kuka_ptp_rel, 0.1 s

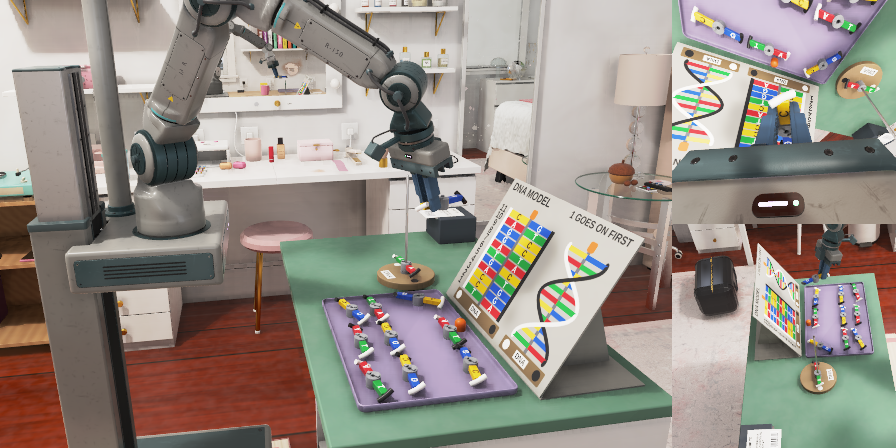R joints 56 32 33 96 -2 46 -56, 563 -247 1024, 28 15 -95, -48 88 0, 13. Torso joints 533. Base. Camera 259 -1268 1319, 12 95 -30, 99 -13 -2

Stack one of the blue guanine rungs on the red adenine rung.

PTP_REL {A1 -2.58, A2 -2.69, A3 -0.96, A4 2.01, A5 0.77, A6 -1.24, A7 6.39}
GRIP(0.0)
